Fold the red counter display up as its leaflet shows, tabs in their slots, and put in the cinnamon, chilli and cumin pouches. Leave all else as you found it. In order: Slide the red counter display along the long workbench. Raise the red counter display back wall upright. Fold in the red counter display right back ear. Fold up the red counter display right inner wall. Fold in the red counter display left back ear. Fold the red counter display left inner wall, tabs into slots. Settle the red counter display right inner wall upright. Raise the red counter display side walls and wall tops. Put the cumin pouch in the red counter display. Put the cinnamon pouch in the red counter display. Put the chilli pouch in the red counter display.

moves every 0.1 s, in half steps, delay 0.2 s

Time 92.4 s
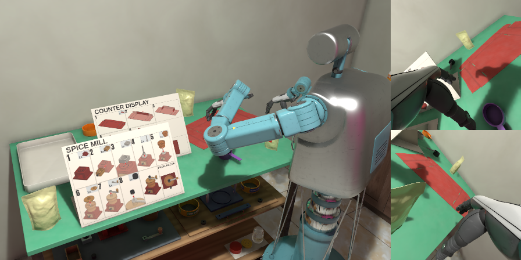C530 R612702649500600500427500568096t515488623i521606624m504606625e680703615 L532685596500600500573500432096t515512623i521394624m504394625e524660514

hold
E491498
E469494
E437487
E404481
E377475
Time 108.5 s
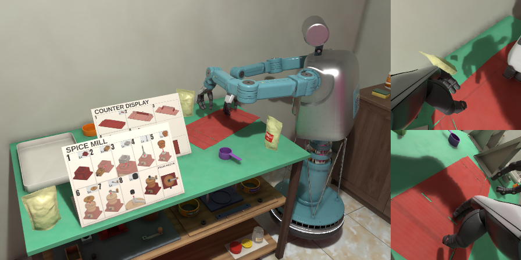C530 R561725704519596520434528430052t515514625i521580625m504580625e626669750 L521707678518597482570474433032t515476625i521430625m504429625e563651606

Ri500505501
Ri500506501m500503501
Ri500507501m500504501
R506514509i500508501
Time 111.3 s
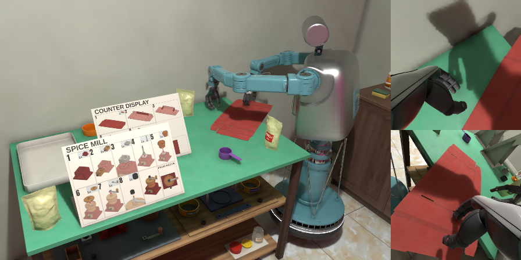C530 R594724740519596520434527430052t515514625i521579625m504582625e656670793 L537722716536586465563450440033t515477624i521429625m504429625e562658651

R511500482500482500500 L507506466499484496500e490492461
R521500463500464500500 L517510431497468495500
R524504456500458498500 L519514412497458495500
R521510463500464498500e485500489 L518514419497460495500
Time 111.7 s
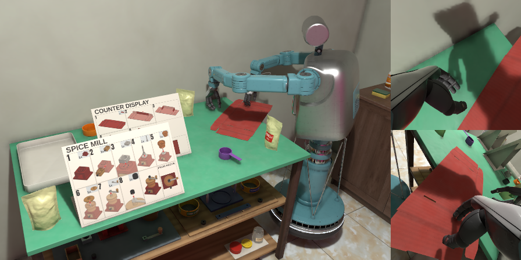C530 R596724738517596521440527425052t515514625i521580625m504581626e656670793 L538723712540586467566449445033t515477624i521429625m504429625e561658649

R514518479500478500500 L512510449497476495500
R505520493 L510502480
L524500487
R497502496 L541500481
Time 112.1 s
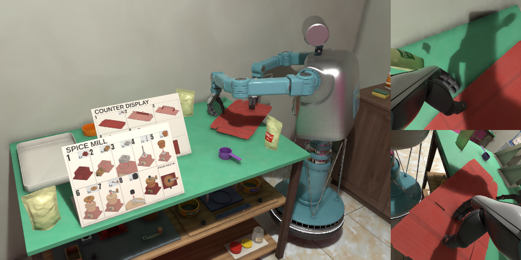C530 R599726731512596525457527414051t515514625i521580625m504580625e653670791 L541725698548584476575446462033t515477624i521429625m504429625e559657632

R485478477 L533502483
R470458453
R456460433
R452480424
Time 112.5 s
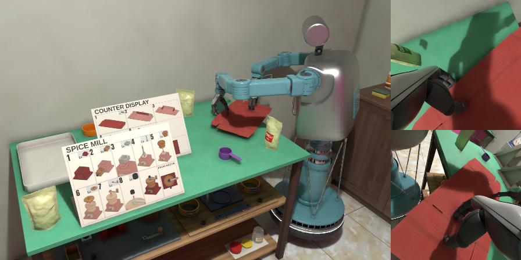C530 R597724728512596524457527414051t515514625i521580625m504580625e651671789 L548725695548584475575446462033t515477624i521429625m504429625e559657628

R457502427 L500500500500498500500
R465518440
R478534464
R489540484 L500498500
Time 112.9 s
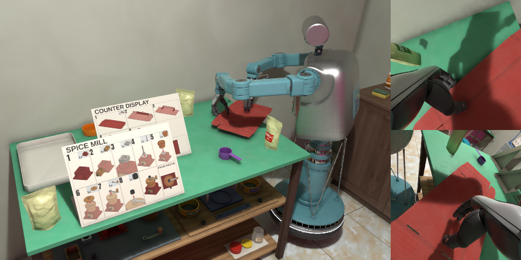C530 R588721714513596525457528414051t515514625i521580625m504580625e639669777 L547725695549584476575445462033t515477624i521429625m504429625e559657628

R497530495 L504494497504500507500
Ri500503501 L509488496507500515500
Ri501506502m500505501 L517478493510502520500
Ri501508502m500507502 L526470487511500524500i500504500
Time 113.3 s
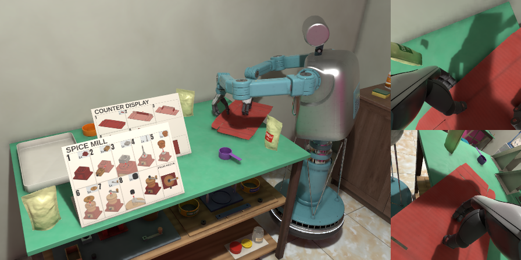C530 R585726709512597523457526414047t515514625i521575624m504576624e637672772 L548724695546586477577449462034t515477624i521427625m504429626e559657627

Ri501510502m500508502 L535470483513500526500
Ri500512502m500508502 L541476480514500528500i500506500e508486447
Ri500513501m499508502 L545486479514500528500i500506499e508490458
Ri500513501m499509502e498496498 L547496478513500526500m500504498
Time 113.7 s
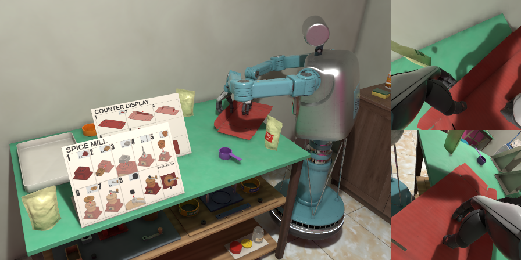C530 R585726709511597523457526414047t515514625i521574625m504577625e637672772 L553719692530594485584467458036t515477624i521426626m504426626e560655618

Ri500514500 L547508478513502522500i500507499m500505498
Ri500515500 L539516480507502515500i500506499
Ri500516500m499508501 L493520493494500493500i500506499m500504499
Ri500516500m499508501 L443520510483500469500
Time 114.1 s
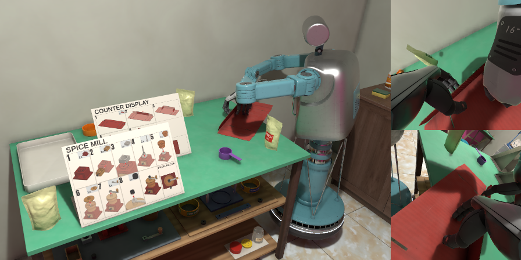C530 R585726710511597523457526414049t515514625i521576625m504579625e637671773 L561719688512599494588486455034t515477624i521428626m504428625e562654610

R501518504504500497500i500516500m499508501 L414518517479500457500m500501500
R500518502i500517500 L416514519481500459500m500499500
L446506513489500474500i500498500m500498501
Ri500518500m500508502 L478504504i500496500
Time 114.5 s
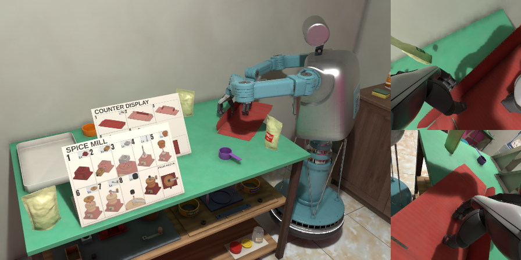C530 R585725710511597523457526414050t515514625i521577625m504580625e637671773 L551723690532593483583464458030t515477624i521433625m504431624e561655614

hold
Ri500519500
hold
Ri499520499
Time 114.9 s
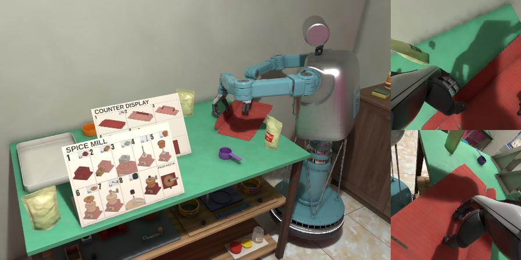C530 R585725710511597523457526414051t515514625i521578625m504580625e637671773 L547723691539590480580456460033t515477624i521430625m504429625e560655619

hold
Ri499520499m499507502 L496502499
hold
hold
Ri500518499
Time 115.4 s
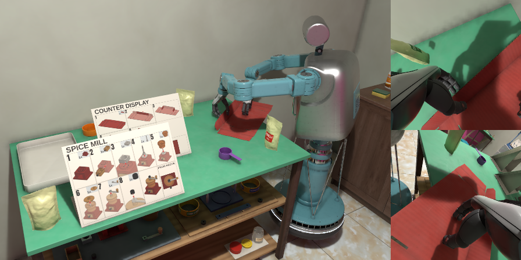C530 R585725710511597523457525413052t515513625i521580625m504581625e637671773 L547723691539590480580456460033t515477624i521429625m504429625e560655619

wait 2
Rt500505500i501500501m500496500 L501502494500498500500t500495500i500503501m500505500
Ri501496500m500495500 L504502489
Rt500505500i500495500m500495500 L504502491500498498500t500495500i500504500m500505500
Ri500499500m500499500 Lt500496500i500506500m500505500
Rt501512498i500493499m500496499 L500500500t500496500i500506500m500505500
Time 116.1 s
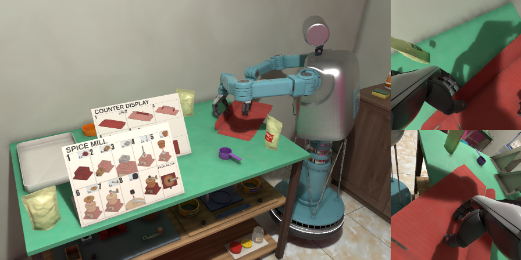C530 R585725709511597522457525413047t515516625i521578625m504578626e637671772 L547723690539590481581456460027t515474624i521431626m504433625e560655618

Rt501521495i500487498m500493498 Lt500496500i500505500m500505500
Rt502524494i500484497m500491498 Lt500496500i500506500m500505500
Rt499492501i500504501m500502501 Lt500496500i500506500m500505500
Ri500511503m500506503 Lt500496500i500506500m500505500
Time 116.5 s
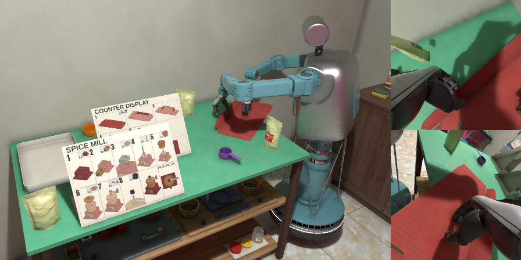C530 R585726709511597523457526414030t516527623i521571624m504572624e636672772 L547723689540590481581456461016t515469624i521437626m504438625e560655617

Rm500509504 Lt500496500i500507500m500506500
Ri500512502m500509503 Lt500496500i500506500m500506500
Ri501513502 L500502500503500504500t500496500i500506500m500505500
Ri501514502m500509503 L509500494510500520500t500496500m500500499e505492473
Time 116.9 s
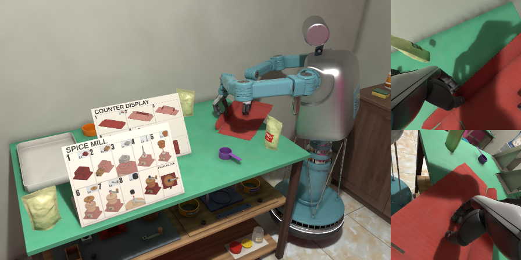C530 R585726710512596524457527414031t515522624i521566624m504570624e637671772 L548723689540590480581456461006t515465624i521444626m504444626e560655617

Ri501515502m499510503 L518498490518500537500t500495500
Ri500516502m499510503 L524496487522500547500t501490496i499509496m500505497
Ri500516502m499511503 L524498487524500548500t502479491i498516493m500509497
Ri500516502 L524500487524500550500t504471485i497523489m501512495
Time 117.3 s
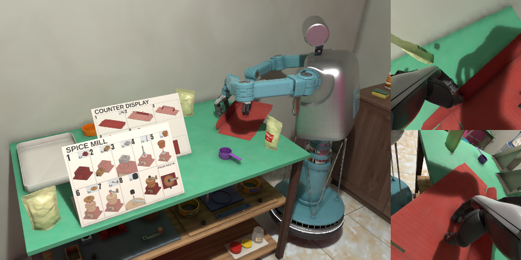C530 R585726710512596524457527414036t515519624i521569624m505571625e636671772 L549723689527595487586470458000t515462625i521448626m504446625e561654613

R500506500i500517502m499511503 L524500489524500546500t504470485i498520490m501509496
R500470502 L517500493516500529500
R498430502502504498500i500515501 L505500497
R491410514502518498500i500499499m500499499 L480500490500500500500
